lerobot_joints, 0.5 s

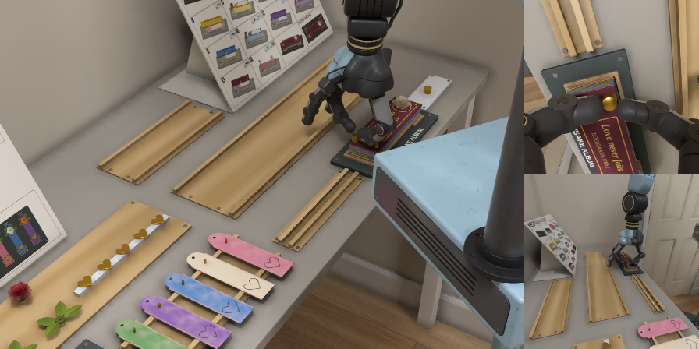R joints -26 29 -17 140 39 13 -43, 474 74 53, 3 0 -100, 96 27 3, 12, tips 0 -20 158, 30 95 176, 0 16 160, -30 96 175. Torso joints 516. Camera -551 719 853, 73 -33 -60, -41 -91 -1
{"j1.pos": -25.9, "j2.pos": 29.3, "j3.pos": -17.3, "j4.pos": 139.8, "j5.pos": 39.5, "j6.pos": 13.2, "j7.pos": -43.2, "grip.pos": 8, "thumb_x.pos": 0.0, "thumb_y.pos": -19.7, "thumb_z.pos": 158.4, "index_x.pos": 30.3, "index_y.pos": 95.3, "index_z.pos": 176.2, "middle_x.pos": 0.0, "middle_y.pos": 15.6, "middle_z.pos": 160.5, "ring_x.pos": -30.3, "ring_y.pos": 96.4, "ring_z.pos": 175.0, "t1.pos": 516.2}

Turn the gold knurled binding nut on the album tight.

{"j1.pos": -10.9, "j2.pos": 28.5, "j3.pos": -2.1, "j4.pos": 139.1, "j5.pos": 13.5, "j6.pos": 12.5, "j7.pos": -84.6, "grip.pos": 10, "thumb_x.pos": 0.0, "thumb_y.pos": -20.0, "thumb_z.pos": 158.3, "index_x.pos": 30.3, "index_y.pos": 123.2, "index_z.pos": 157.6, "middle_x.pos": 0.0, "middle_y.pos": 18.1, "middle_z.pos": 160.5, "ring_x.pos": -30.3, "ring_y.pos": 123.4, "ring_z.pos": 157.5, "t1.pos": 516.6}
